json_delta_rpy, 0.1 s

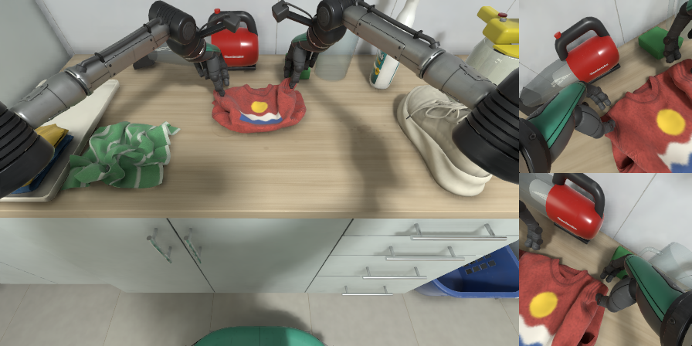R 721 -82 925, -5 20 -98, 100 6 -4, 31, tips 15 24 124, 23 70 125, 6 71 125, -10 40 66, -21 39 59. L 706 99 911, -4 -21 -98, -100 1 4, 29, tips 15 -26 124, 24 -70 125, 6 -69 125, -10 -40 66, -22 -39 59. Base. Head 0 46. Camera 131 0 1293, 60 0 -80, 0 -100 0

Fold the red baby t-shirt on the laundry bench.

{"right": {"position": {"x": -0.8, "y": 0.1, "z": -0.4}, "grip": 0.26, "thumb": {"thumb_x": 0.0, "thumb_y": 1.9, "thumb_z": -0.1}, "index": {"index_x": 0.0, "index_y": -1.9, "index_z": -0.2}, "middle": {"middle_x": 0.0, "middle_y": -1.3, "middle_z": -0.5}}, "left": {"position": {"x": -0.7, "y": -0.1, "z": -0.1}, "grip": 0.24, "thumb": {"thumb_x": 0.0, "thumb_y": -2.1, "thumb_z": -0.1}, "middle": {"middle_x": 0.0, "middle_y": 1.5, "middle_z": -0.1}}}
